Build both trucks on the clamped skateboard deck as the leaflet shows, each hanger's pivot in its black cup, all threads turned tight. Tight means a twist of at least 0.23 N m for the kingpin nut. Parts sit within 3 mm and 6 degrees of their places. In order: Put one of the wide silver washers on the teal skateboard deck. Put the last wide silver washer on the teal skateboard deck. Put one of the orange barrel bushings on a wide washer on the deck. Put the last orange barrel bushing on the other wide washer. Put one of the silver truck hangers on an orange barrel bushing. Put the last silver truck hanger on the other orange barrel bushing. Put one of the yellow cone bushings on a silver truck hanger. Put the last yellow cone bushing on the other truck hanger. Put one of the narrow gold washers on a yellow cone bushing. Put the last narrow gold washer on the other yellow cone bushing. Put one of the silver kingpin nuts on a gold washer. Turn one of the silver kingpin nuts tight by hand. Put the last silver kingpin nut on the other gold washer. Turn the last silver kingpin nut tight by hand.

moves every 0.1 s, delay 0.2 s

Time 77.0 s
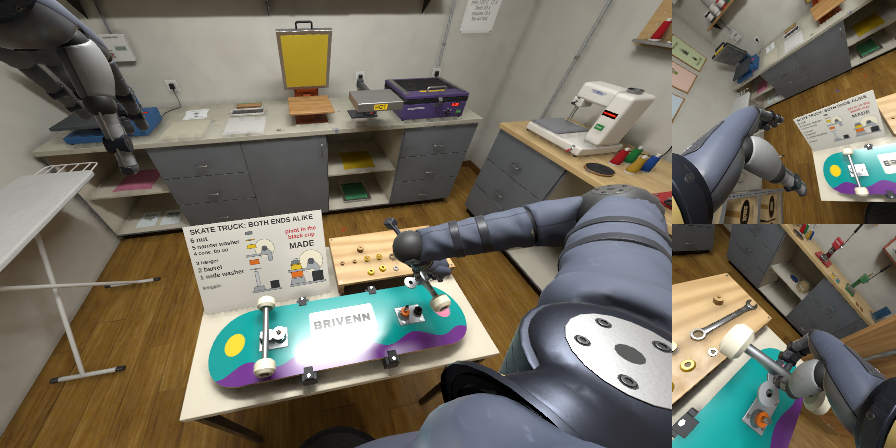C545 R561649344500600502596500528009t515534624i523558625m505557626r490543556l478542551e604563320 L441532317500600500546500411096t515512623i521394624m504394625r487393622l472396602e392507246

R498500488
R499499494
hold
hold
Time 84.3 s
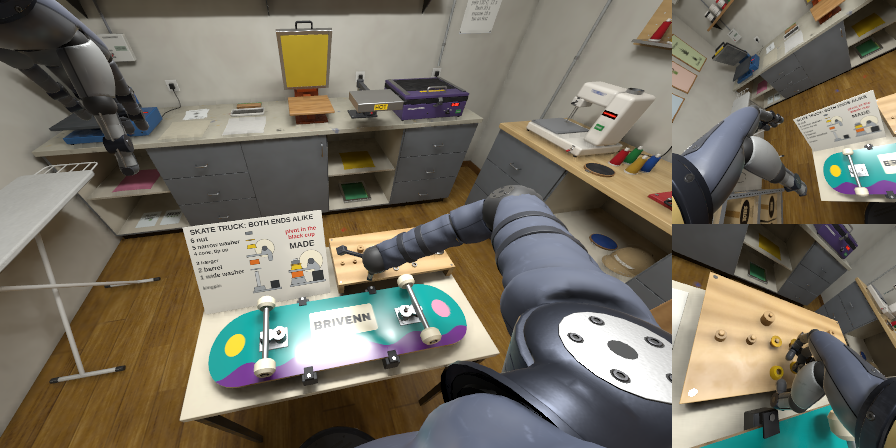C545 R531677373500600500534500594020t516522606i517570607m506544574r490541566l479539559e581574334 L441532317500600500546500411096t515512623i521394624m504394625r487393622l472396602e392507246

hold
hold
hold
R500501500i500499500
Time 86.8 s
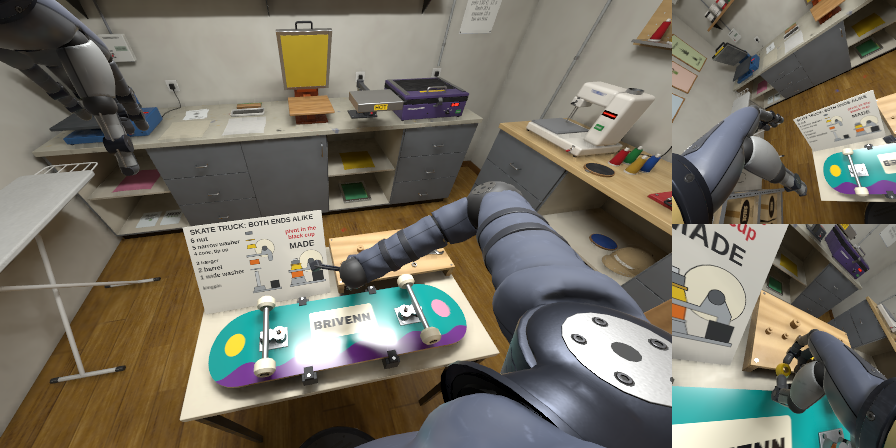C545 R507668354500600500515500599009t518529607i518563608m506544565r490541559l478541553e568575338 L441532317500600500546500411096t515512623i521394624m504394625r487393622l472396602e392507246

R450490461499489500500e457507504
R450490460499489500500e454508501
R450489461500490500500e452507498
R453490462500490500500e453506495
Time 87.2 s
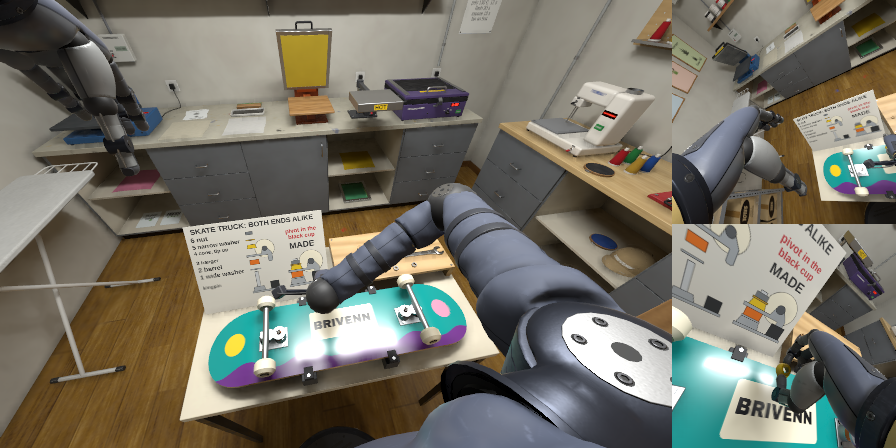C545 R485663337500600500498500600010t518529607i518563608m506545565r490542558l478541552e549578340 L441532317500600500546500411096t515512623i521394624m504394625r487393622l472396602e392507246

R457491466500491500500e458505493
R468493475500494500500e468504493
R480495484499497500500
R489497491499498501500
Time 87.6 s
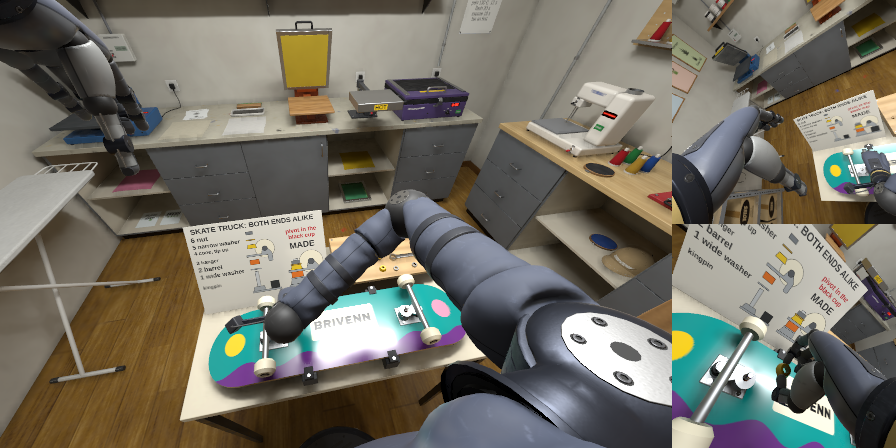C545 R465659321500600500485500599010t518529607i518563608m506545565r490542558l478541552e531581337 L441533317500600500546500411096t515512623i521394624m504394625r487393622l472396602e392507246

R495499495
hold
R500500500
hold
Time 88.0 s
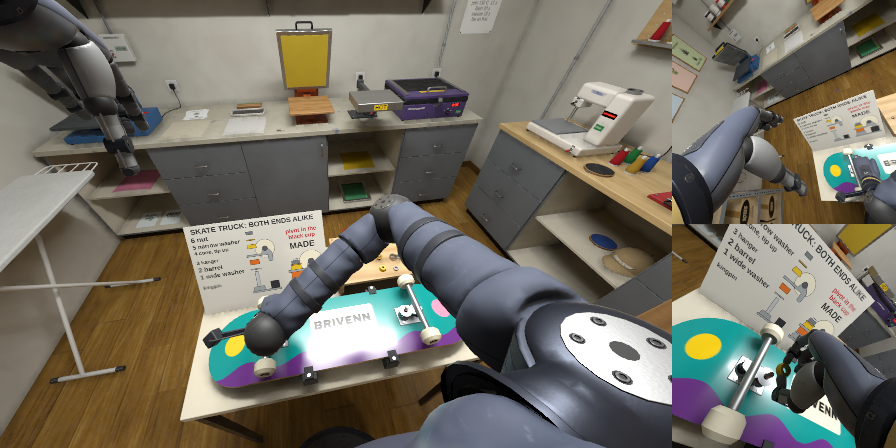C545 R461658317500600500482500598010t518529607i518563608m506545565r490542558l478541552e527581336 L441533317500600500546500411096t515512623i521394624m504394625r487393622l472396602e392507246

hold
hold
hold
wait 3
R500500501
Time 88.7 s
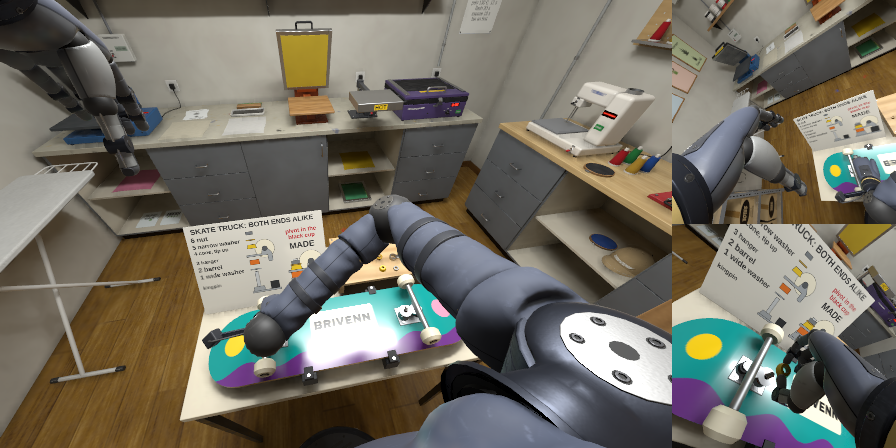C545 R461658318500600500482500598010t518529607i518563608m506545565r490542558l478541552e528581336 L441533317500600500546500411096t515512623i521394624m504394625r487393622l472396602e392507246

hold
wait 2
R501508500
R501517500
R500517500
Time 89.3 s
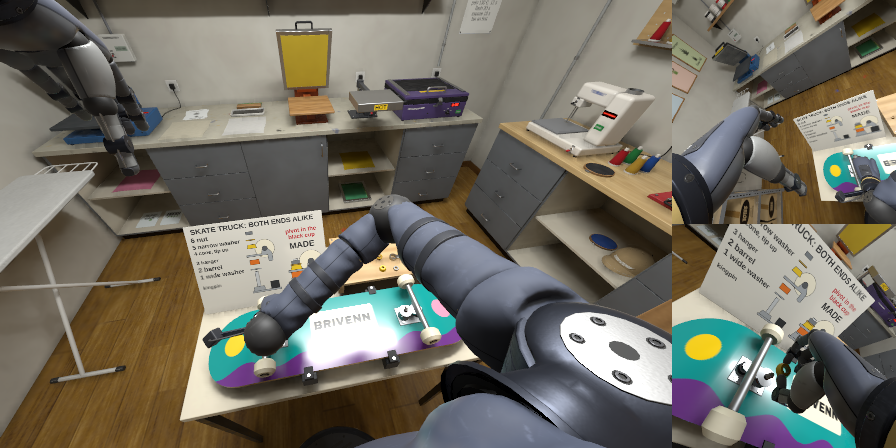C545 R461658318499600500482500598010t518529607i518563608m506545565r490542558l478541552e528582336 L441533317500600500546500411096t515512623i521394624m504394625r487393622l472396602e392507246

R499512500
R500508499
R500506499t499503498e496500499
R500505500e496500499
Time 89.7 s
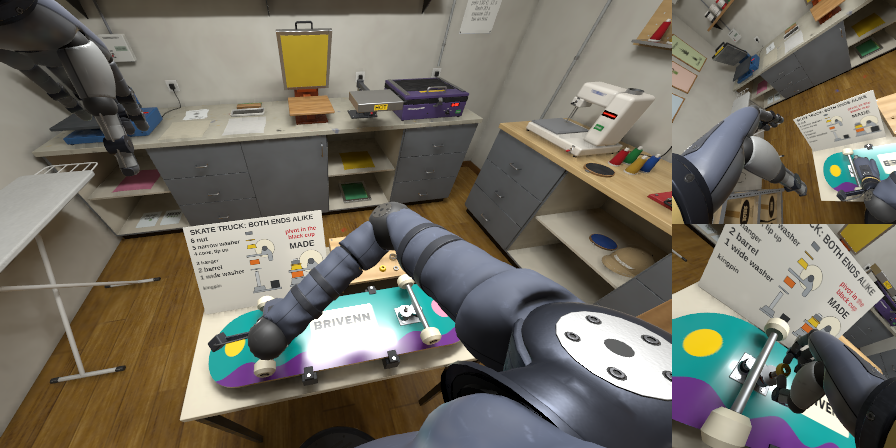C545 R461665318500600500482500598010t518529607i518563608m506545565r490542558l478541552e528586334 L441533317500600500546500411096t515512623i521394624m504394625r487393622l472396602e392507246

R500505500
hold
hold
hold
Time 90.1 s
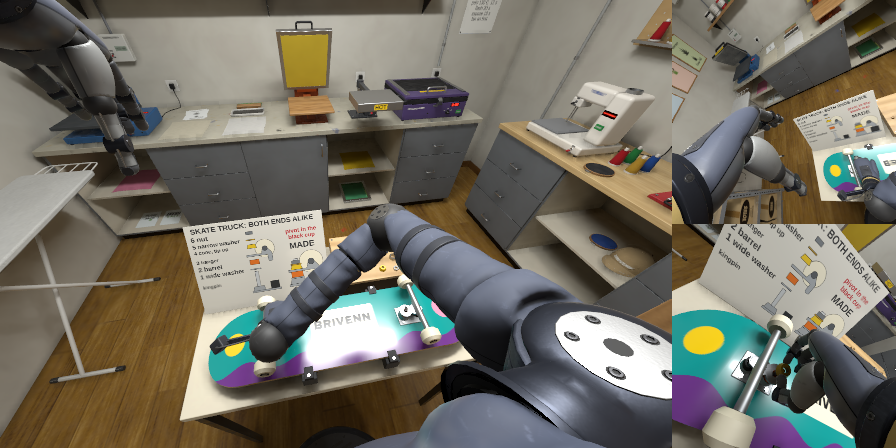C545 R461667318500600500482500598010t518529607i518563609m506545565r490542558l478541552e527586334 L441532317500600500546500411096t515512623i521394624m504394625r487393622l472396602e392507246

R500505500
R500511500
R500512500
R500510500
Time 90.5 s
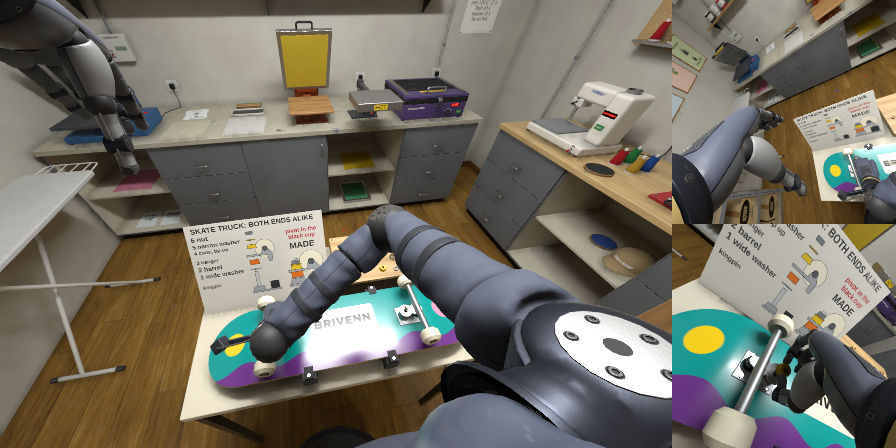C545 R461669318500600500482500598010t518529607i518563609m506545565r490542558l478541552e527587334 L441532317500600500546500411096t515512623i521394624m504394625r487393622l472396602e392507246

R501506500
hold
hold
R500499500t499502498i501496498
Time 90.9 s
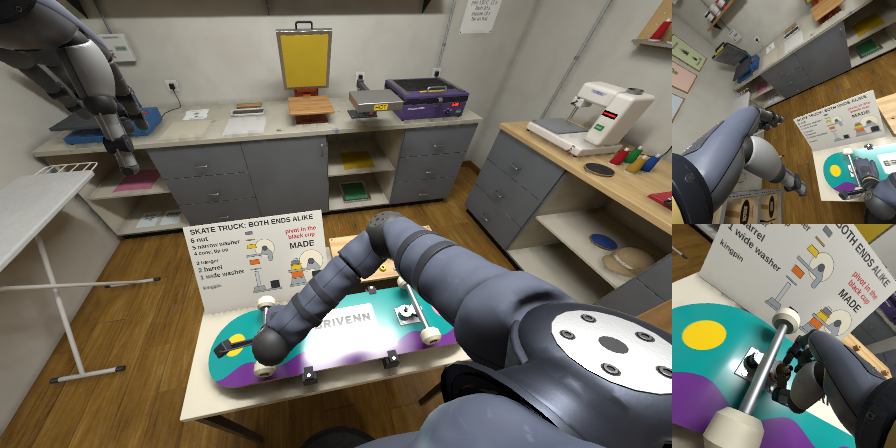C545 R461672318500600500482500598010t518529607i518563609m506545565r490542558l478541552e527589333 L441532317500600500546500411096t515512623i521394624m504394625r487393622l472396602e392507246

Rt499501499i500498499
R500498500t500499500i500501500
R500497500t500497500i500502500
R501488500t500496500i500504500
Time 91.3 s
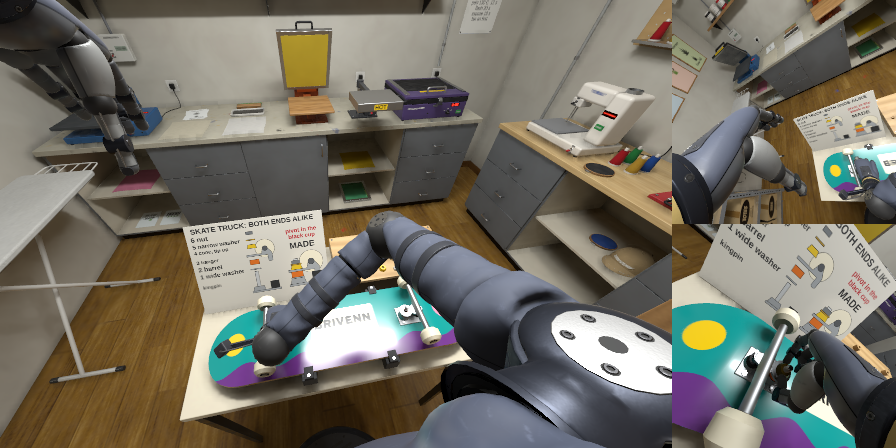C545 R461672318500600500482500598010t517529607i518563609m506545565r490542558l478541552e527589333 L441532317500600500546500411096t515512623i521394624m504394625r487393622l472396602e392507246

R503479502t500493500i499508500m500499503r500500502l500500502e502485507
R516480512500504499500t500496500i499506499m500499505
R531487523500508499500m500499507r500497504l501497503
R544498532500511500500m500500506r500497504l500499503e542492510
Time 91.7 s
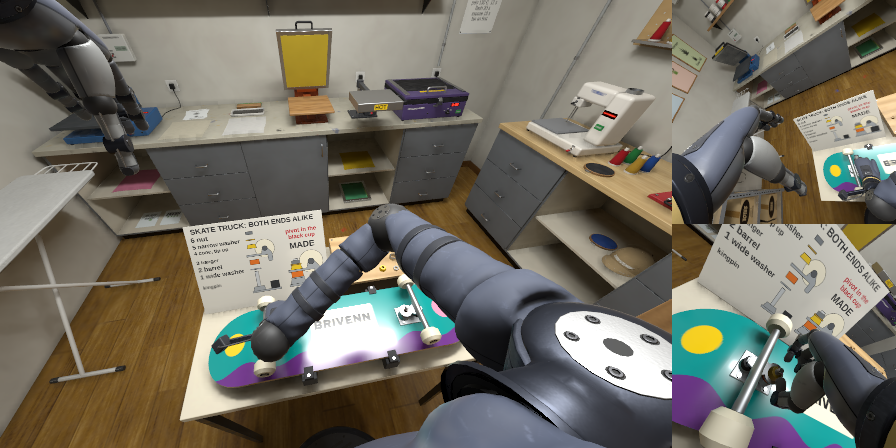C545 R464665320500600500485500599020t517523607i517570608m506544567r490542559l478541554e530584336 L441532317500600500546500411096t515512623i521394624m504394625r487393622l472396602e392507246

R551506537500512500500l500500503e547492508
R554509538500513500500m500500502r500500502l500500503e548493504
R553509538500514500500l500500502e547493501
R552510538500514500500m500500501r500501501e544493498
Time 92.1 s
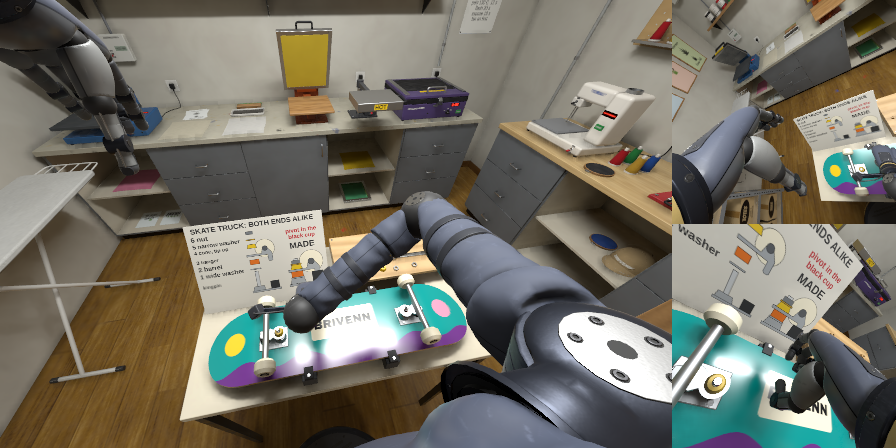C545 R485666335500600500503500600020t517523607i517571608m506544573r490539563l478540557e549581339 L441532317500600500546500411096t515512623i521394624m504394625r487393622l472396602e392507246

R552510538500513500500r500501501l500500501e542492496
R553509538500513500500r500501501e539492494
R553509539501514500500r500501502l501499501e535492493
R553510538501513500500e530493492
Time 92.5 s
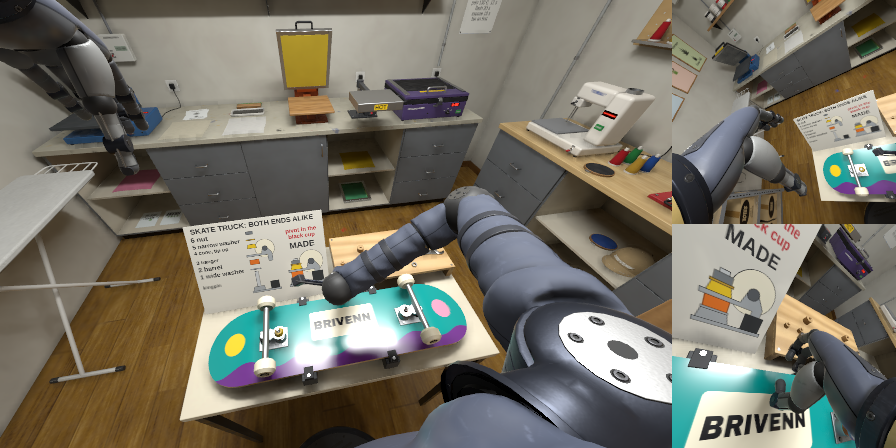C545 R508670352500600500523500597020t517523607i517571608m506544574r490540565l478540559e569577337 L441532317500600500546500411096t515512623i521394624m504394625r487393622l472396602e392507246

R552510538500513499500e528494491
R550509536500513499500e522496492
R545507532500512500500e518496493
R534505524500508500500e512498495
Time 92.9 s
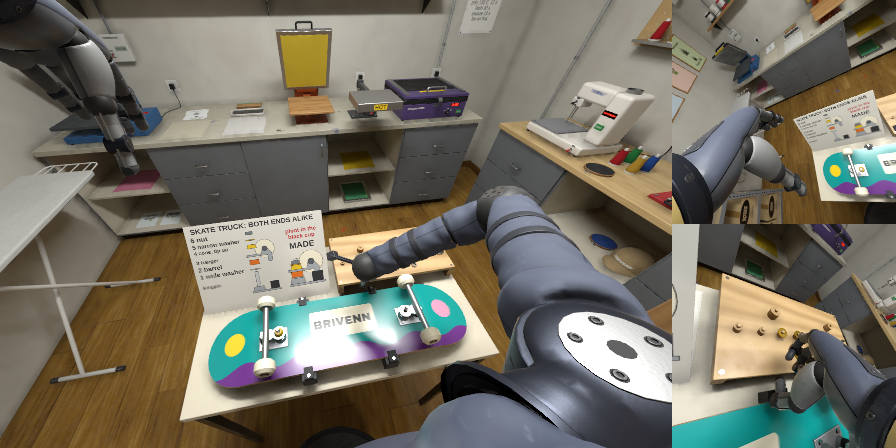C545 R531675369500600500542500591020t517523607i517571608m506544574r491541566l479539560e580575334 L441532317500600500546500411096t515512623i521394624m504394625r487393622l472396602e392507246

R522504516500504500500e507499497
R512502509
R506500505501501500500
R502500501
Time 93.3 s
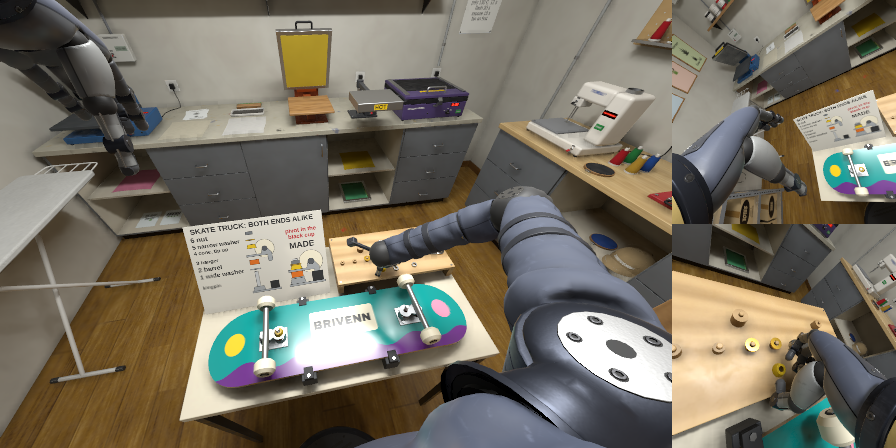C545 R542677377500600499549501587020t517523607i517571608m506544574r490541566l479539560e584574332 L441532317500600500546500411096t515512623i521394624m504394625r487393622l472396602e392507246

hold
hold
R499500500
hold
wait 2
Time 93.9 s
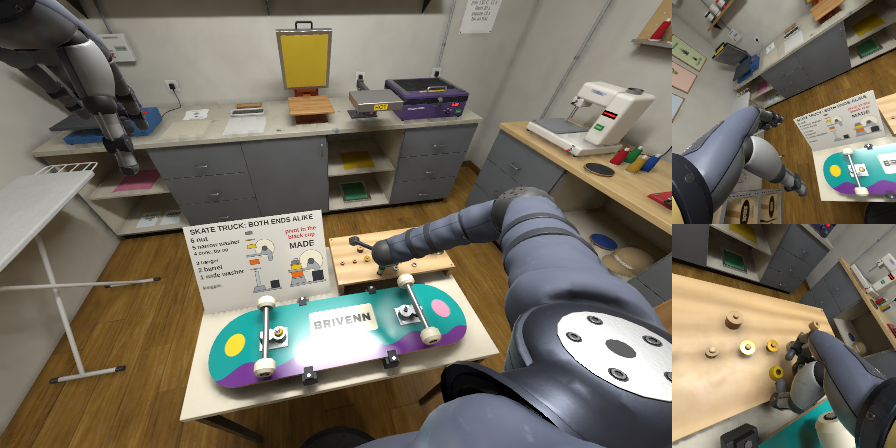C545 R542677377500600500550500587020t517523607i517571608m506544574r490541566l479539560e584574332 L441532317500600500546500411096t515512623i521394624m504394625r487393622l472396602e392507246

R499508500t500505500i500495500
R499515500
R500513500500500499500i500495500
R500507500i501495500
R500503500500500500500t500502500i501495500
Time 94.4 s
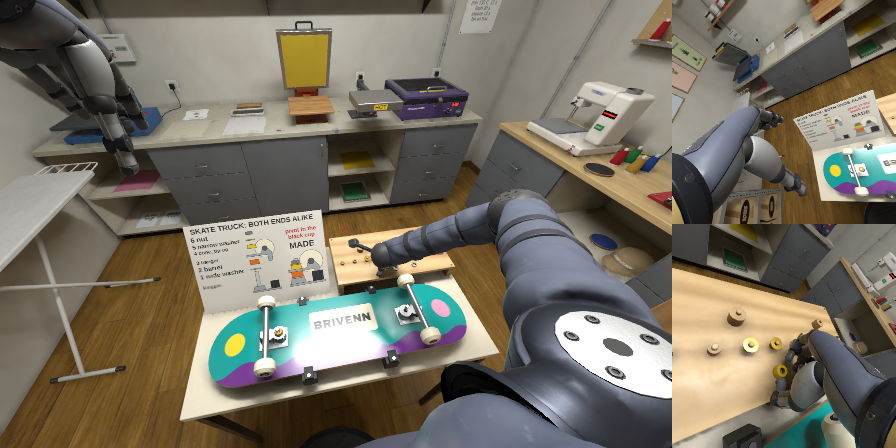C545 R542681377500600500550500587014t517527607i517567608m506544574r490541566l479539560e582577332 L441532317500600500546500411096t515512623i521394624m504394625r487393622l472396602e392507246

R500501500i500495500
Rt500499500i500499500
Rt500502498i500498498m500500499r500500499l500500499
Rt500503498i501497498m500500497r500500497l500500497
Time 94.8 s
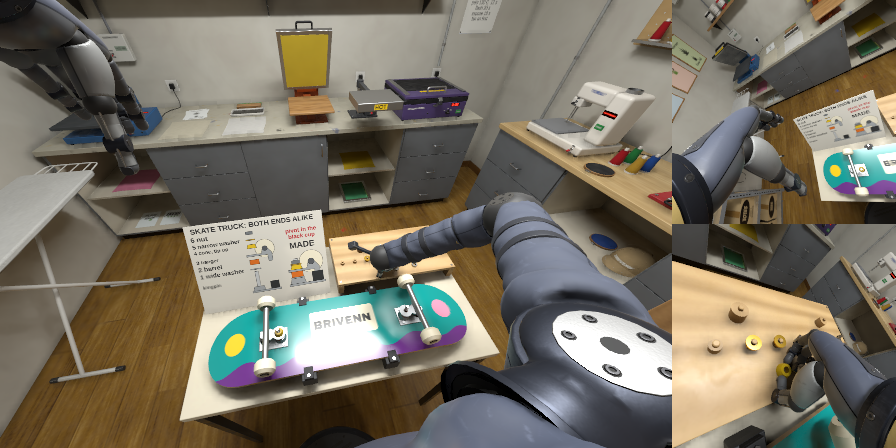C545 R542682378500600500550500587011t517528607i518563608m506544574r490541566l479539560e582577332 L441532317500600500546500411096t515512623i521394624m504394625r487393622l472396602e392507246

R500499500
R500495500t500504499i501495499m500500497r499500497l501500497
R500488500m500500497r499500497l501501498
R500477498500496500500t500503498m500500497r500500497l501501498e513483498
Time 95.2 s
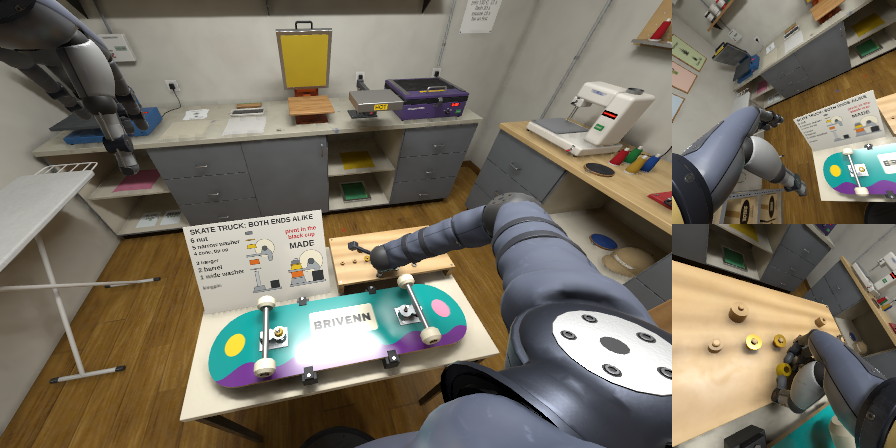C545 R542682377500600500550500587010t518528607i518564608m506544572r491540563l479539557e582577332 L441532317500600500546500411096t515512623i521394624m504394625r487393622l472396602e392507246

R502466493500491500500i501495497m500500497r500500497l500500498e522477494
R506459479500484500500e536475484
R509460462500478500500m500500497r500501498l500501498e547475473
R512471447500474500500
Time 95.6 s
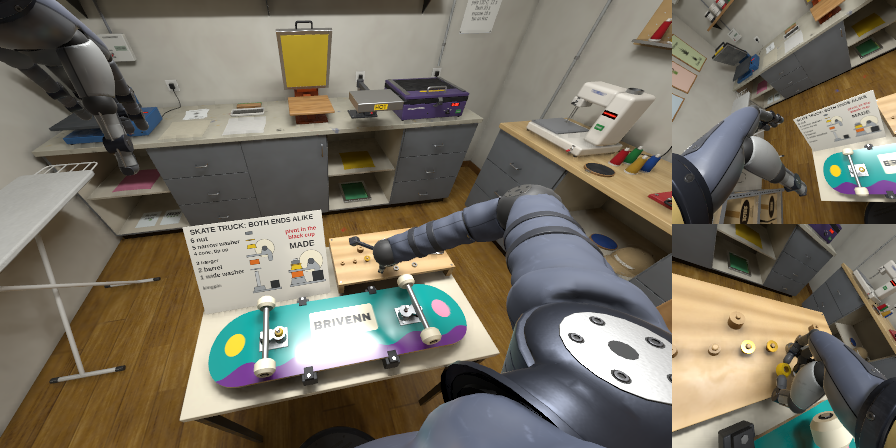C545 R543670375500600500541500591010t518529607i518564608m506544568r490540560l479540554e592568329 L441533317500600500546500411096t515512623i521394624m504394625r487393622l472396602e392507246

R514485438499473500500
R515492437499475500500m500501499r500501499l500501499
R513495442499477501500
R509497456499483501500
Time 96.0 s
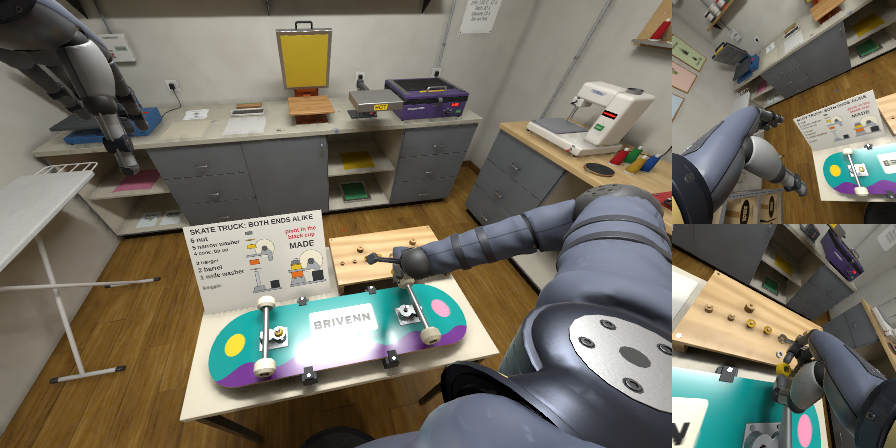C545 R548659352501600500504500600010t518529607i518564608m506544565r490541559l479541553e612562312 L441532317500600500546500411096t515512623i521394624m504394625r487393622l472396602e392507246

R506498472500491500500
R503499485500496500500
R502500492
hold
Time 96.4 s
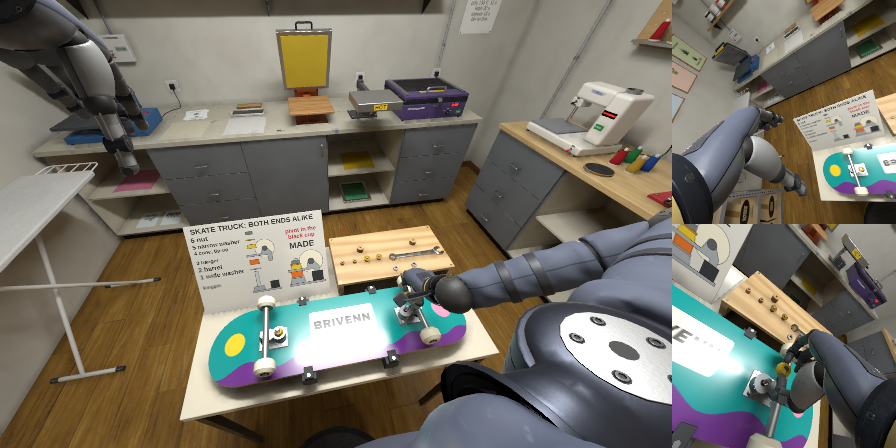C545 R552658336501600501483499599011t518529607i518564608m506545565r490542558l478541552e619559302 L441532317500600500546500411096t515512623i521394624m504394625r487393622l472396602e392507246

R501500499499500500500
R500500500
hold
hold
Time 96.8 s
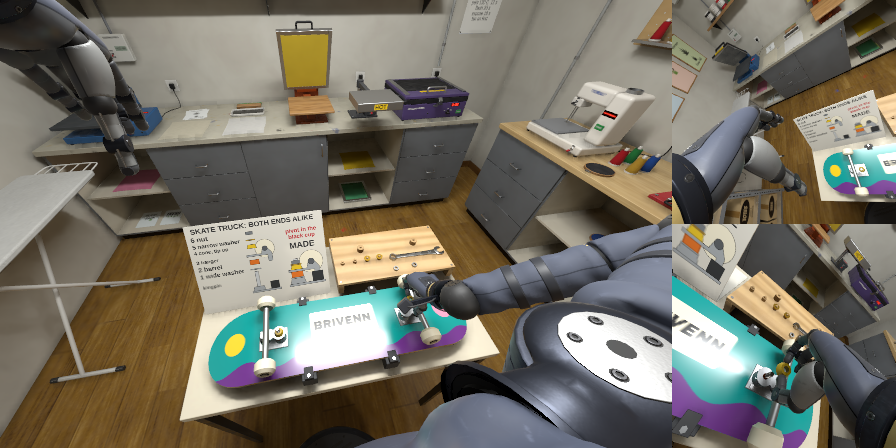C545 R552658334500600500483500598011t518529607i518564608m506545565r490542558l478541552e620559301 L441532317500600500546500411096t515512623i521394624m504394625r487393622l472396602e392507246

hold
R500509500
R500518500
R500518500
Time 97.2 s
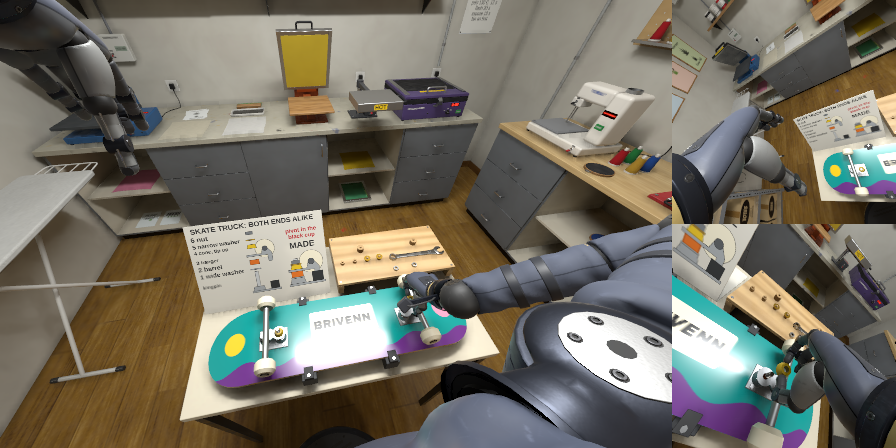C545 R552659334500600500482500598011t518529607i518564608m506545565r490542558l478541552e619560303 L441532317500600500546500411096t515512623i521394624m504394625r487393622l472396602e392507246

R499513500
R499508500
R500505500
R500505499
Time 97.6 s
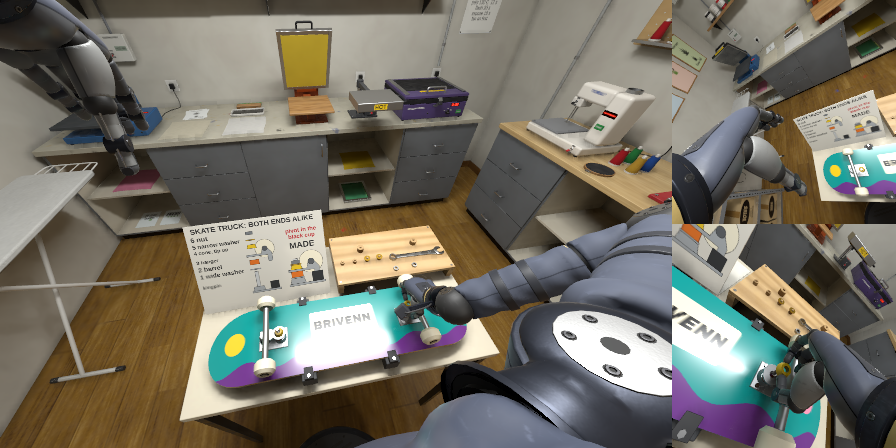C545 R552665334500600500483500598011t518529607i518564608m506545565r490542558l478541552e616562307 L441532317500600500546500411096t515512623i521394624m504394625r487393622l472396602e392507246

R500505499
R501503500
hold
R500500500
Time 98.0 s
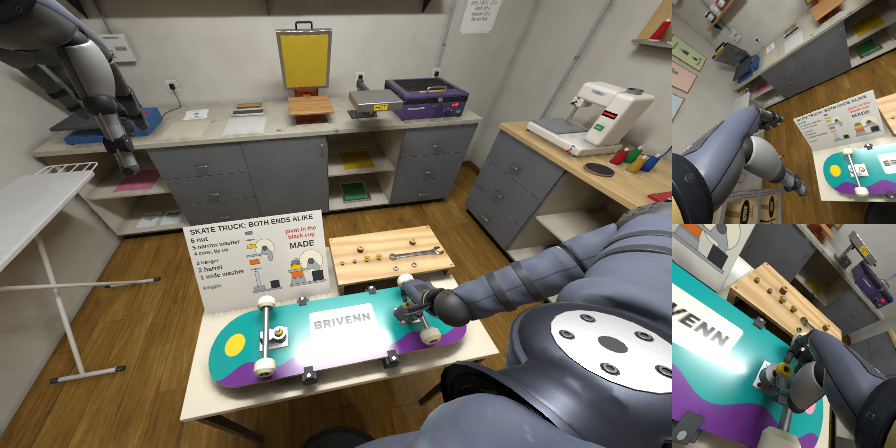C545 R552667334500600500482500598011t518529607i518564608m506545565r490542558l478541552e615563308 L441532317500600500546500411096t515512623i521394624m504394625r487393622l472396602e392507246

hold
R500501500
R500506500
R500510500
R500511500e496508503
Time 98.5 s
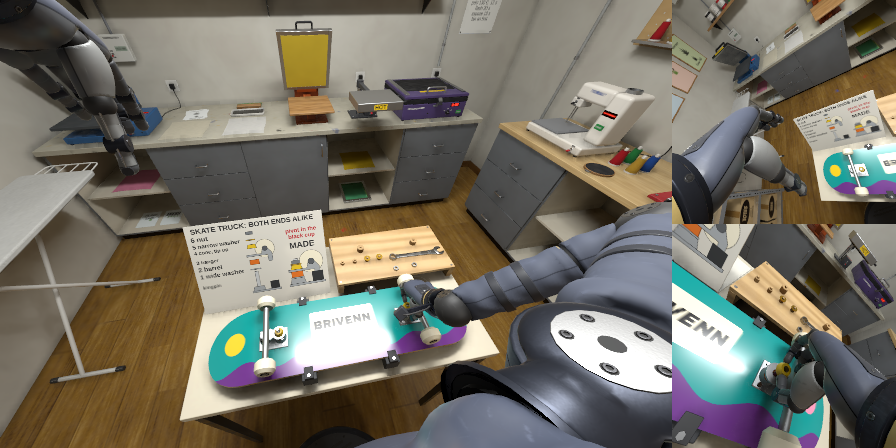C545 R552668334500600500483500598011t518529607i518564608m506545565r490542558l478541552e614564309 L441532317500600500546500411096t515512623i521394624m504394625r487393622l472396602e392507246

R500510500e497508502
R500506500
hold
hold
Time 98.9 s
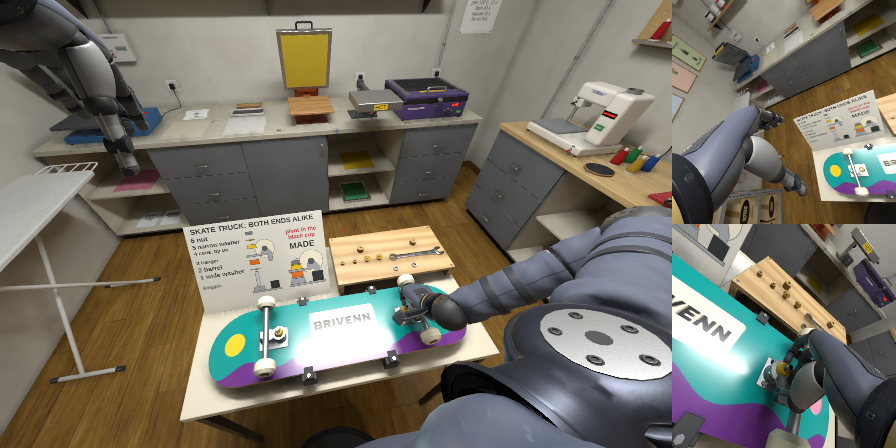C545 R552672334500600500483500598011t518529607i518564608m506545565r490542558l478541552e613566310 L441532317500600500546500411096t515512623i521394624m504394625r487393622l472396602e392507246

hold
Rt499502499i500495498
R500499500t500501500i500498500
Rt500499500i500501500
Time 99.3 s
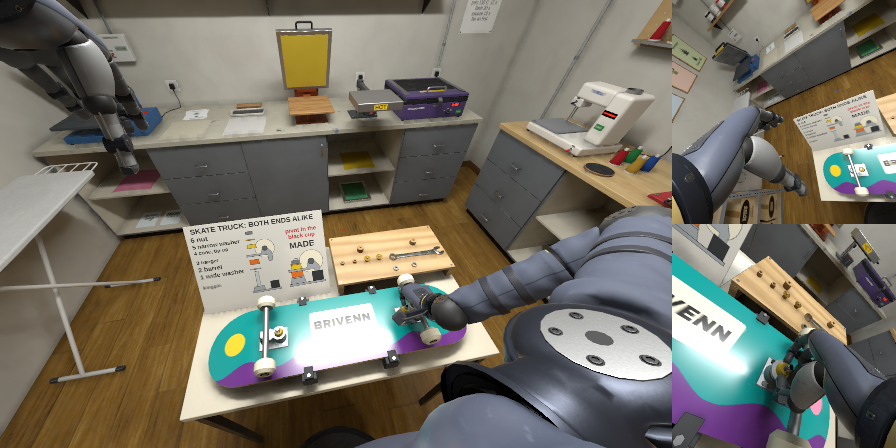C545 R552672334500600500483500598011t518529607i518564608m506545565r490542558l478541552e613566310 L441532317500600500546500411096t515512623i521394624m504394625r487393622l472396602e392507246

R500497500t500498500i500503500
R500489500t500496501i500504500
R499480501t499493500i499508500m500499502r500500502l500499502
R496473509501502500500t499493500i499507499m500499505r500499505l500498503
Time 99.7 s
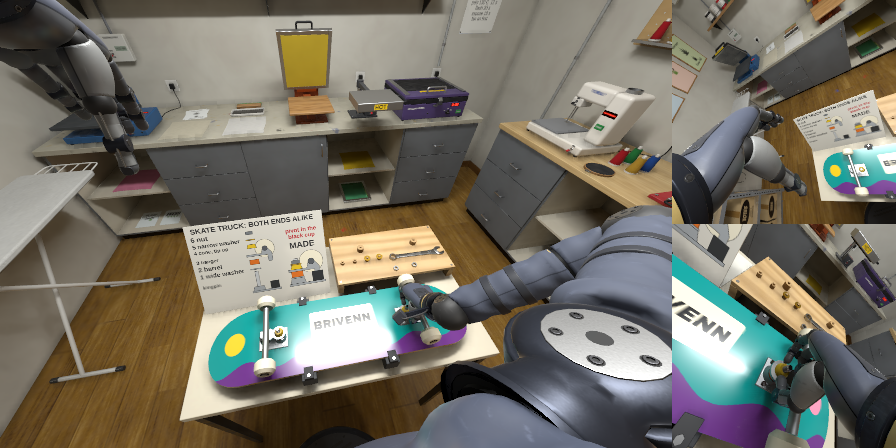C545 R552670334500600500483500598014t518526607i518566608m506545565r490542558l478541552e614565309 L441532317500600500546500411096t515512623i521394624m504394625r487393622l472396602e392507246

R491473519501504500500t499496499m500499507r500499504l501498503
R485490534501507500500m500500506r499500503l501498503
R479508547501509500500m500500504r500500502l501499503
R477517553501510500500r500500502l500500502
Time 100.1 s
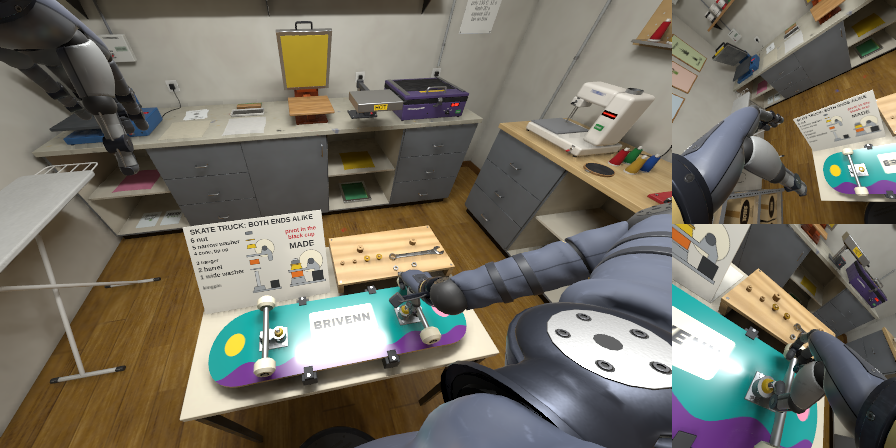C544 R548661343500600501489499599023t517520607i517573607m506543572r490541562l479539555e614563310 L441532317500600500546500411096t515512623i521394624m504394625r487393622l472396602e392507247

R477518554501510500500m500500501r500500502l500500502e462516535
R478517552501510500500m500500501r500500502
R478515550502510500500l500500502
R479515546502510500500r500499501
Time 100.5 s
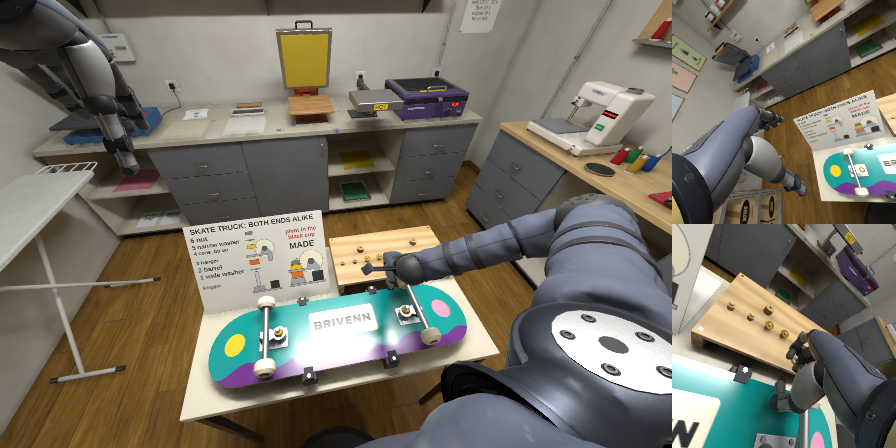C545 R539669366500600502504498600023t517520607i517573607m506543574r490541565l479539558e599571323 L441533317500600500546500411096t515512623i521394624m504394625r487393622l472396602e392507246

R481514542502508500500e463514519
R487511531501505499500
R492506521501503499500
R496503511
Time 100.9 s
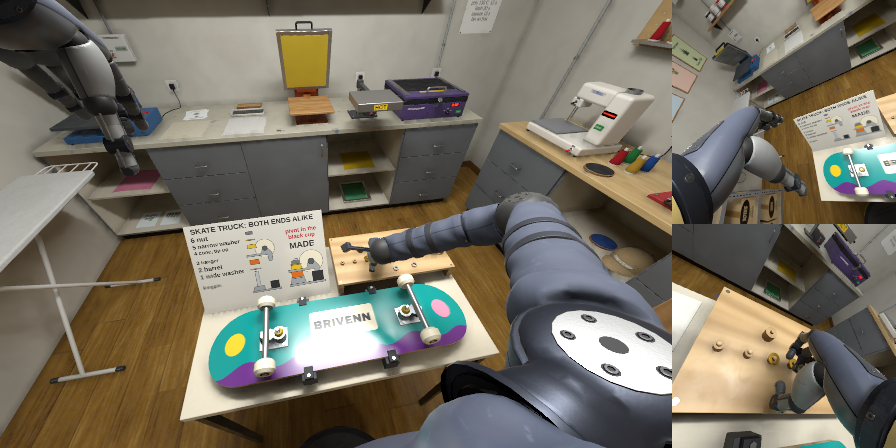C545 R530675385501600503516496599023t517520607i517573607m506543574r490540566l479539560e584576332 L441532317500600500546500411096t515512623i521394624m504394625r487393622l472396602e392507246

R498502504
R500500501
hold
R500500500
